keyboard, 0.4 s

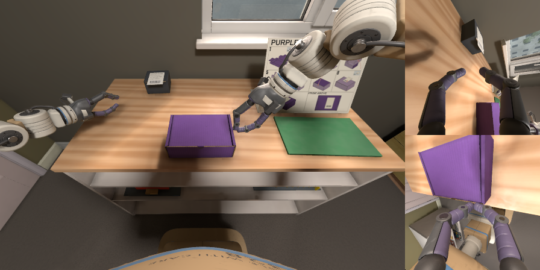R 110 334 309, -47 88 -1, 88 47 -10, 0, tips 0 -5 146, 0 9 147. L -353 375 486, 52 29 80, 43 -90 5, 25, tips 0 21 146, 0 -21 147. Base. Head 0 50. Camera 472, 0 77 64, 100 0 0

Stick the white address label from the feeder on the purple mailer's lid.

R> d13 r6 w2 k8 e14 thumb 0 3 -1 index 0 -3 -2 L> a31 f2 w22 k3 q11 l10
